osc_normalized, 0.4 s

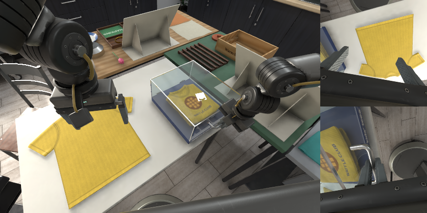R 404 -308 99, 22 10 -97, -87 -43 -24, 10. L 346 110 302, 0 0 -100, 0 100 0, 110. Base. Head -8 52. Camera 125 -10 623, 61 -8 -79, -14 -99 0

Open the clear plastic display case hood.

[0.048, 0.022, 0.212, 0.015, 0.010, -0.007, 0.87, 0.000, 0.000, 0.000, 0.000, 0.000, 0.000, -1.00, 0.000, 0.000, 0.000, 0.000, 0.000]
